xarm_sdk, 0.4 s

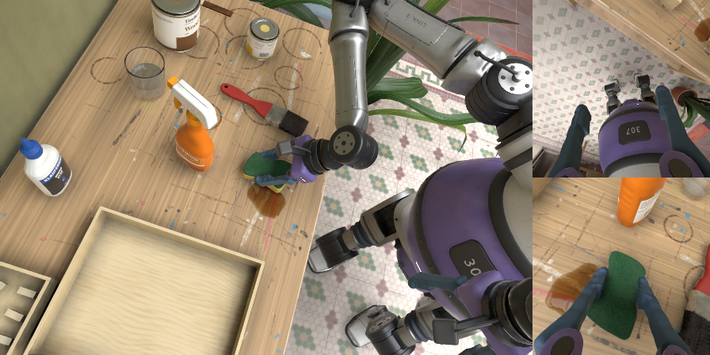R 415 -381 24, 50 -38 -78, -61 -79 0, 41. L 376 -9 243, 0 0 -100, 0 -100 0, 100. Camera 694 -155 751, -34 -26 -91, -86 47 19
right.set_servo_cartesian([414.9, -381.3, 24.5, -179.7, -39.1, -38.1])
right.set_gripper_position(349)
left.set_servo_cartesian([375.6, -9.4, 243.3, 180.0, -0.1, 0.0])
left.set_gripper_position(850)

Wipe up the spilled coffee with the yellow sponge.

right.set_servo_cartesian([449.0, -338.4, 22.8, -179.8, -38.8, -37.8])
right.set_gripper_position(333)
left.set_servo_cartesian([376.5, -9.6, 242.9, 180.0, 0.0, 0.0])
